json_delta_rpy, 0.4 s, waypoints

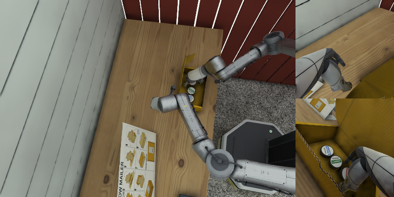R 591 -261 18, 1 0 -100, 95 31 1, 47, tips 11 6 134, 16 92 135, 7 47 79, -11 44 71. L 727 -76 122, -39 -19 -90, -92 12 37, 37, tips 13 -14 134, 16 -87 135, 7 -47 80, -11 -43 71. Base. Camera 659 328 1388, 13 -31 -94, -98 -18 -7

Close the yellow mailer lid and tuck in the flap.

{"right": {"position": {"x": -2.6, "y": -0.9, "z": -13.3}, "rotation": {"roll": 0.3, "pitch": -0.1, "yaw": -0.3}, "grip": 0.31, "thumb": {"thumb_x": 0.1, "thumb_y": 3.1, "thumb_z": 0.4}, "index": {"index_x": 0.1, "index_y": -1.7, "index_z": 0.2}, "middle": {"middle_x": 0.0, "middle_y": 0.0, "middle_z": -2.5}, "ring": {"ring_x": 0.0, "ring_y": 0.0, "ring_z": -2.5}}, "left": {"position": {"x": -17.6, "y": 2.0, "z": -1.6}, "rotation": {"roll": -1.5, "pitch": -3.5, "yaw": 0.0}, "thumb": {"thumb_x": -0.2, "thumb_y": 0.6, "thumb_z": -0.1}, "index": {"index_x": 0.0, "index_y": -0.1, "index_z": 0.0}, "middle": {"middle_x": 0.5, "middle_y": 0.1, "middle_z": -0.1}, "ring": {"ring_x": -0.5, "ring_y": 0.0, "ring_z": -0.1}}, "base": {"forward": 0.2, "left": 0.0, "turn_left": 0.0}}
